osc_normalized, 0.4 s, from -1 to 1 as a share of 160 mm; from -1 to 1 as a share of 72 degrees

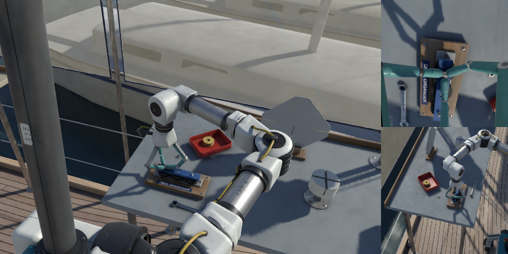R 540 -5 30, 0 0 -100, 91 -42 0, 9, tips 0 -10 166, 9 5 167, -10 6 167. Camera -216 -291 855, 77 20 -61, 28 -96 4

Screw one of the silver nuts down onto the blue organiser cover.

[-0.001, -0.001, -0.004, -0.005, 0.002, -0.655, 1.00, 0.000, 0.000, 0.000, -0.005, -0.006, -0.008, 0.007, 0.001, -0.006]
